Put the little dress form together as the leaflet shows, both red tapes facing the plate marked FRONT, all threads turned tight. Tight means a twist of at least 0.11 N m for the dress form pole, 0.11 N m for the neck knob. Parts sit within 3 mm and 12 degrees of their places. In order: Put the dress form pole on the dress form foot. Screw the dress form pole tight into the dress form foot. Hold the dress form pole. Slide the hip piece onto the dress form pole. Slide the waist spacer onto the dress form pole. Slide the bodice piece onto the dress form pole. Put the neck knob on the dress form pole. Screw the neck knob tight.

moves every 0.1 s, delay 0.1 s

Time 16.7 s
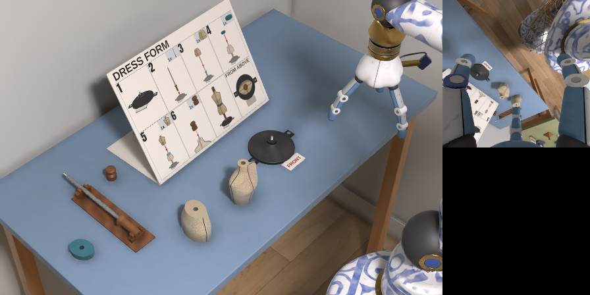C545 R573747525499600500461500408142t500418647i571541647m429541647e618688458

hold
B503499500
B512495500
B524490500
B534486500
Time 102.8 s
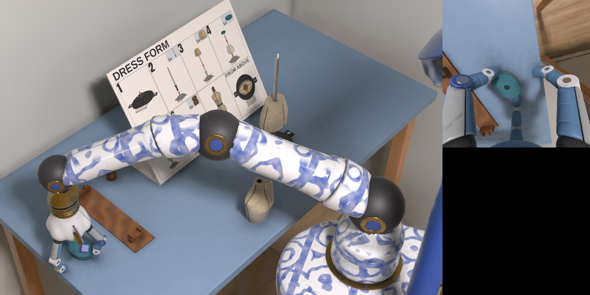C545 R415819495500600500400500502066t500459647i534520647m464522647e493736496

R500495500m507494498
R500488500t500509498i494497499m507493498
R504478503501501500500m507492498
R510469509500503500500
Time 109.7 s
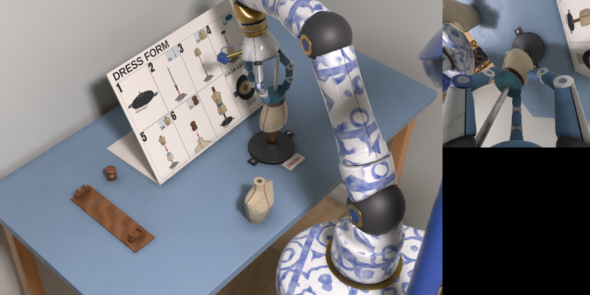C545 R526779581523594475527519594057t500461647i526515644m466521646e545702526

R500506499
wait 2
R500500500t500504499m503495500
Rt500499500m501500500
Ri501501500m499500500
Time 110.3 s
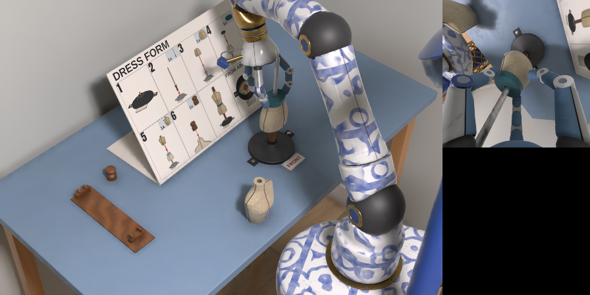C545 R526781581523594475527518594058t500460647i526515644m465522646e544702526

Rt500498500i502501500m499500500
Rt500498500i503502500m498500500
Rt500497500i503502500m497501500
Rt500492500i512507501m492504500
Ri513507502m492504500
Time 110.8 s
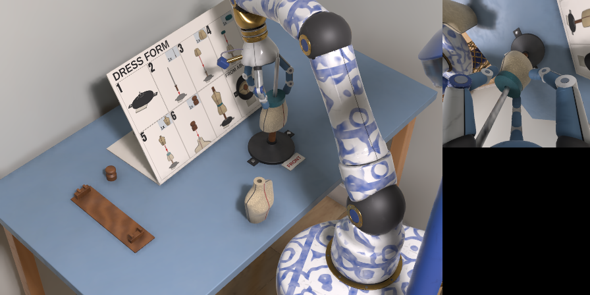C545 R526781581523594475527518594064t500457647i529517645m463523646e544702526

Ri511506501m495502500
Ri506503501m499500500
Ri503502500
Ri502501500
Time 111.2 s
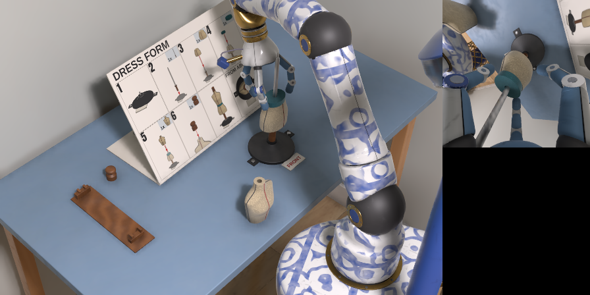C545 R526781581523594475527518594083t500450647i542524646m457526646e544702526

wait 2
R500499500
hold
R498496502
R495491505
R492485508
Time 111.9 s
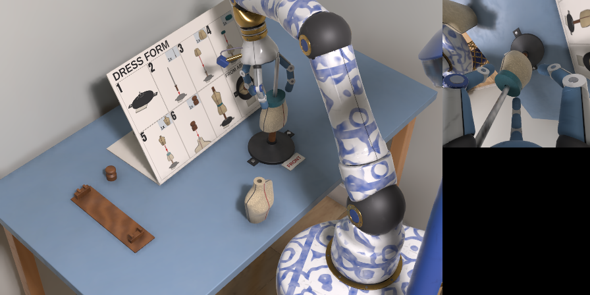C545 R526780582523594475527518594083t500450647i543525646m457525646e544702526

R489480511
R484476512500499500500
R479474512500498501500
R474478504501495503500
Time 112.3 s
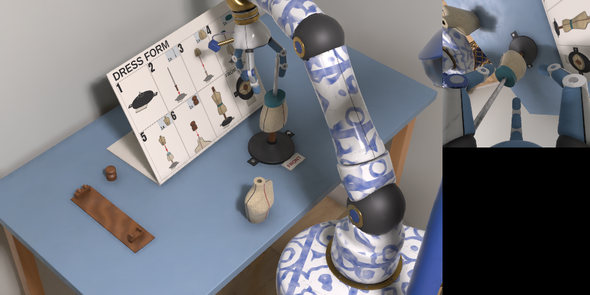C545 R520771586523594475527518595083t500450647i543525646m457525646e542705529

R471487491502493505500
R474497472502490506500
R481506455503488507500
R491512445503487508500
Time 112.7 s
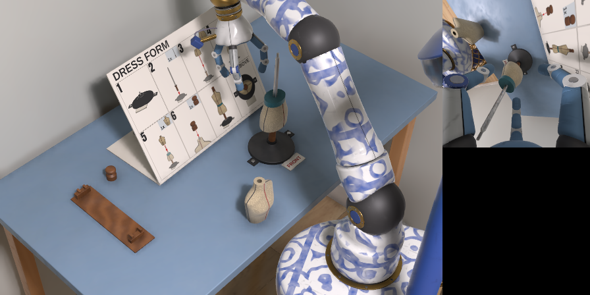C545 R508768578518597482511517598083t500450647i543525646m457525646e541701521

R499515440503486509500
R506516439504486509500
R511517439504485508500
R515518439504485507500
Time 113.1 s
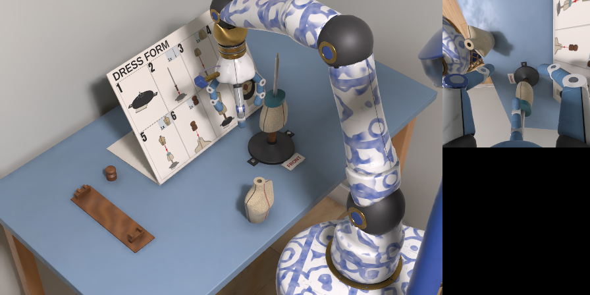C545 R509775552509599491489510599083t500450647i543525646m457525646e553688500

R517519441504485507500
R518518445504487506500
R518518450503489504500
R515517462502492503500
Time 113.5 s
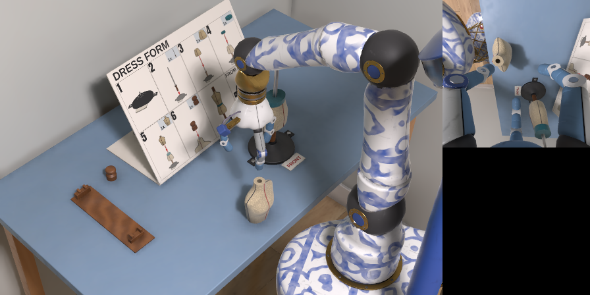C545 R515784529501600500469501595083t500450647i543525646m457525646e566683481

R510515476
R505510488
hold
hold
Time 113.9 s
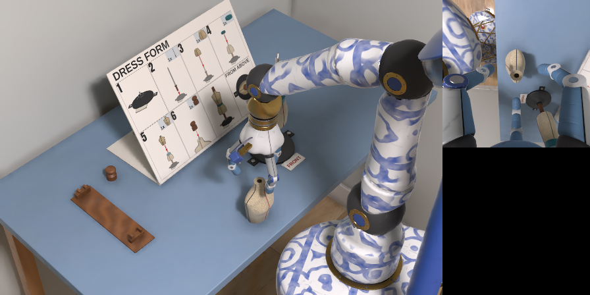C545 R517788523500600500466499594083t500450647i543525646m457525646e570683477

R500500500
R500500500
R500502500t500506500i495497500m505497500
R500507502t500511500i490494500m510494500
R500513502t500512500i490494500m510494500
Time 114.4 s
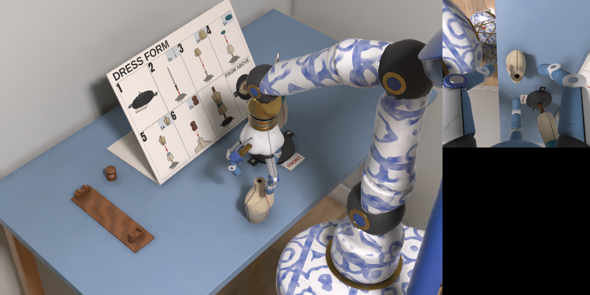C545 R517788522500600500466500594081t500452647i542524646m458525647e569683478

R500516502t500512500i490494500m510494500
R501515500t500511500i490494500m510494500
R501513500t500503499i496498499m504497499
R500509500t500502500i499500500m501499500
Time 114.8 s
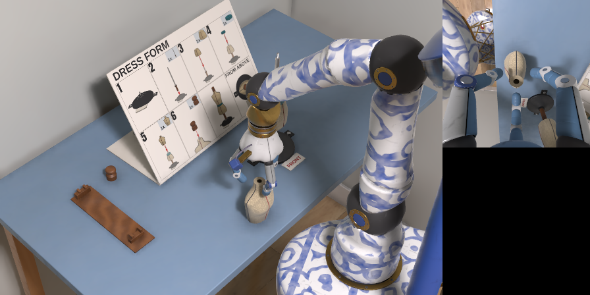C545 R517794523500600500466500594051t500467647i529517646m470518647e566683481

Ri500500501m500499500
Rt500504499i496497499m505497499
Rt500502500i499499500m501499500
Ri498499500m501500500
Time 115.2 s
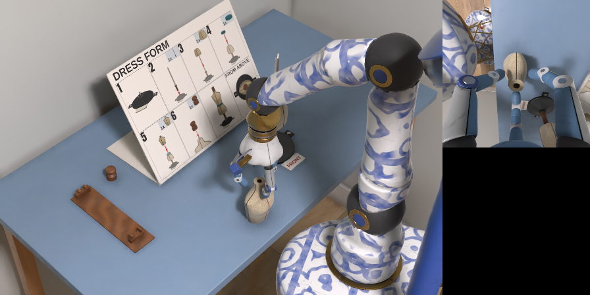C545 R517797523500600500466500594045t500470646i527516646m473515646e565684482

Rt500501501m501500501
Rt500504500i496498500m503498500
Rt500505500i496498500m504498500
Rt500505500i496498500m504498500
Rt500505500i496498500m504498500
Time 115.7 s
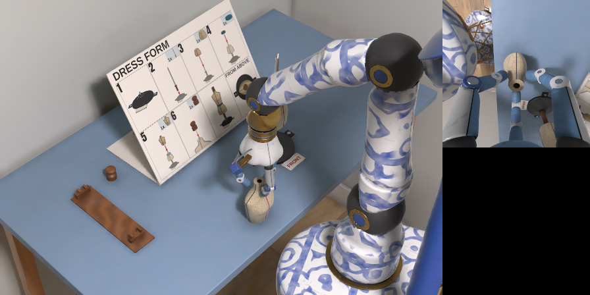C545 R517797523500600500466500594036t500475647i523513646m477513646e565684482

Rt500505500i496498500m504498500
Rt500505500i496498500m504498500
Rt500505500i496498500m504498500
Rt500500499i496497500m504497500
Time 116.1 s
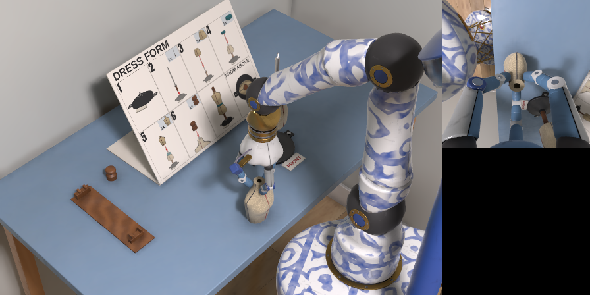C545 R517797523500600500466500594025t500481647i518511647m481511647e565683482

Rt500504498i495497498m505497498
Rt500511495i488493493m512493493
Rt500517492i481490489m519489489
R500496500t500517492i481489489m519489489
R500489500t500516492
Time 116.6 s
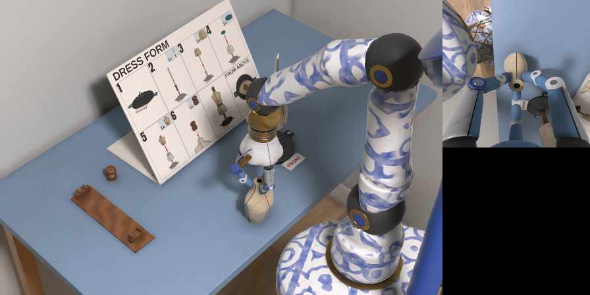C545 R517797523500600500466500594022t500482646i517510646m483510646e565684482

R500478501
R500467503
R501457507t500515493i481489489
R502450512
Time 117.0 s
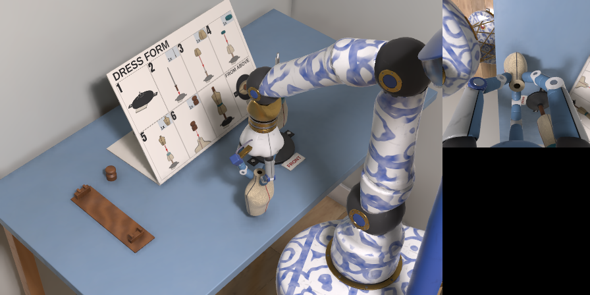C545 R517788524500600500466500594022t500483646i517510646m483510646e569683478

R502446516
R502444519
R503445521
R504446524500501499500
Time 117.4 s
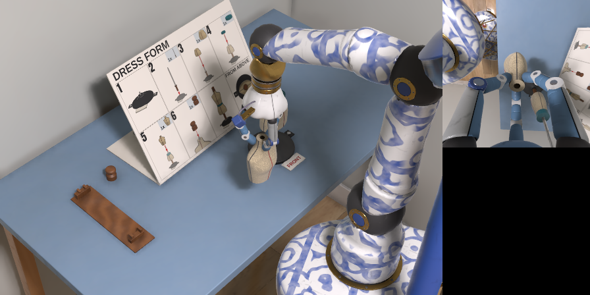C545 R519766529499600500466500594022t500483646i517510646m483510646e574684474

R504447526
R504449529
R505450531
R506452533500501499500
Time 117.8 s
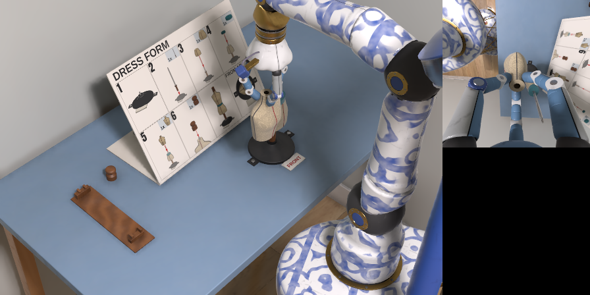C545 R521741541500600500467500594022t500483646i517510646m483510646e570683479

R506454536
R506457539
R507461543
R508466547500501500500
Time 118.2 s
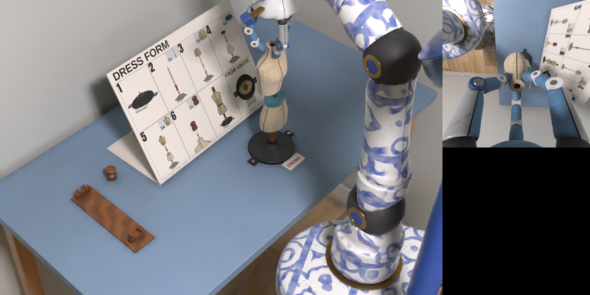C545 R524723554500600500468500595022t500483646i517510646m483510646e564684488

R509477548
R508492546
R506504535
R504511521
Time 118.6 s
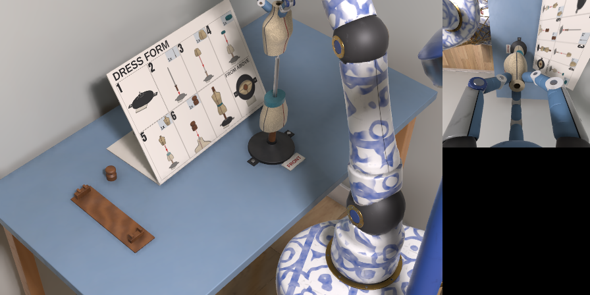C545 R529713574500600499468501595022t500483646i517510646m483510646e554691510

R502511508
hold
hold
hold
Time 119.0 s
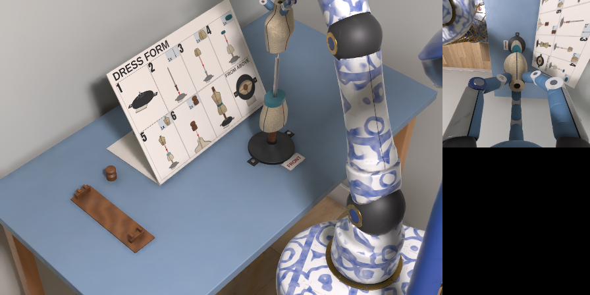C545 R530717578500600499468501595022t500483646i517510646m483510646e554691511

R500501500
R500503499501501500500
R501504499
R501504498501501500500
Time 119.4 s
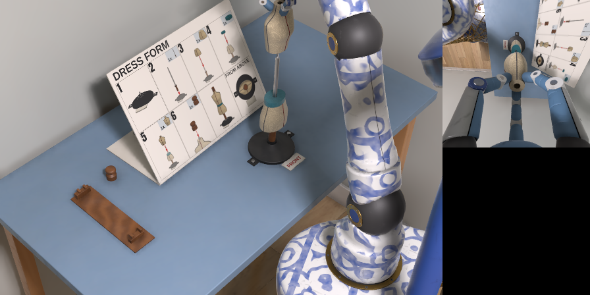C545 R529718578500600500469500595022t500483646i517510646m483510646e555691510

R501504499
R501504499
R501504499501501500500
R501505499
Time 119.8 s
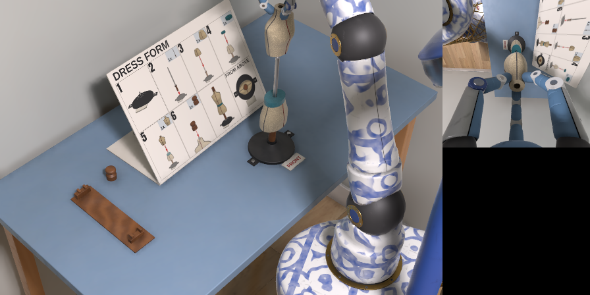C545 R530720577500600501470499595022t500483646i517510646m483510646e556689507

R500505499
R500505500
R500504500
R500504500
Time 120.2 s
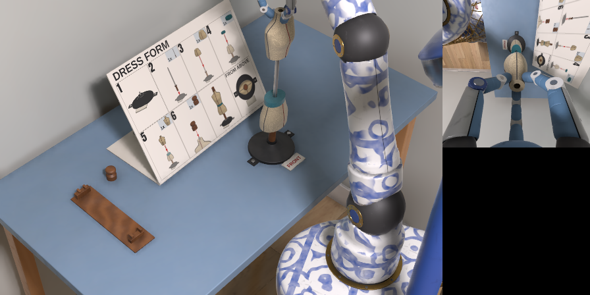C545 R530722577500600502471499596022t500483646i517510646m483510646e556689506

R500504500
hold
hold
hold
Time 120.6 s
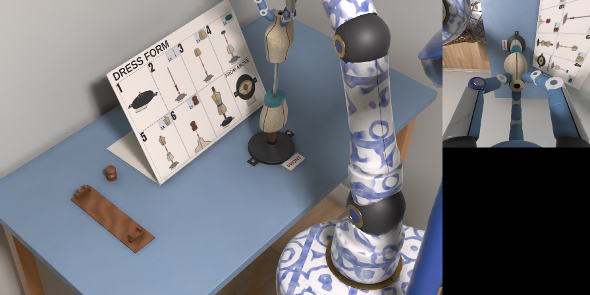C545 R530724577500600502471499596022t500483646i517510646m483510646e556689505

R500507500
R500516500
R501528500
R501537499499500500500
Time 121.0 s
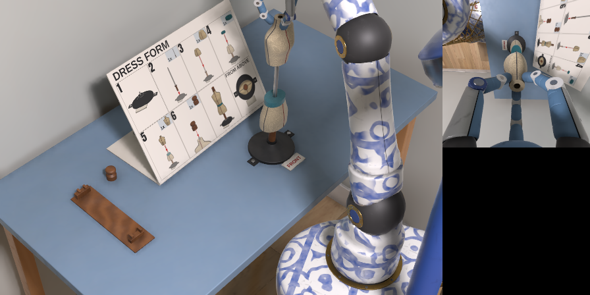C545 R530728577500600502471499596022t500483646i517510646m483510646e557688503

R501542499
R500542500
R501535499
R501525499
